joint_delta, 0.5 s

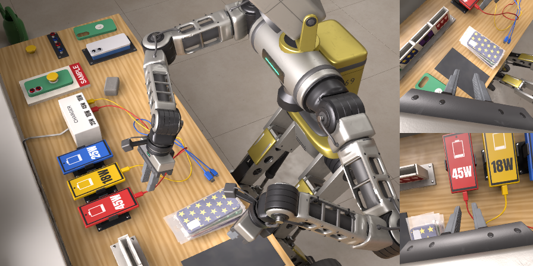R joints 83 6 -88 84 -116 84 71, 494 49 828, 33 4 -94, 13 -99 1, 25. L joints 7 68 17 119 97 -98 150, 364 332 924, 23 -41 -88, -87 -50 0, 32. Torso joints 310. Base. Camera 676 941 1965, -24 -64 -73, -92 38 -3

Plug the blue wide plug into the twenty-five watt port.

R513547498615563494288500 B500500500
